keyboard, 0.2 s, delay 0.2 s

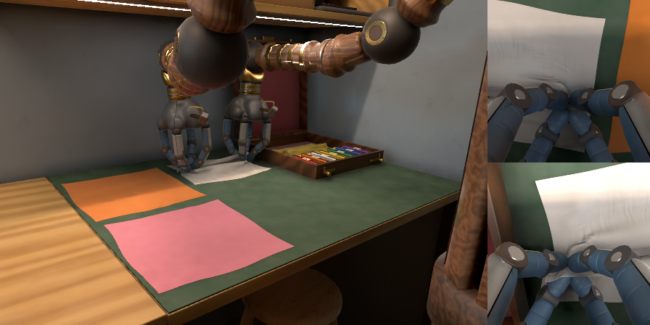R 9 302 1107, -7 99 -8, -99 -5 15, 9, tips 0 -16 176, 13 -1 175, 0 13 175, -11 1 174. L -138 303 995, 10 99 5, -14 6 -99, 6, tips 0 14 176, 13 -1 175, 0 -11 175, -13 -1 175. Base. Camera 324, 1 28 96, 100 -3 0

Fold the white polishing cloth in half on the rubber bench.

R> d1 r4 s1 i1 x9 L> d2 r5 s1 i1 j1 x6
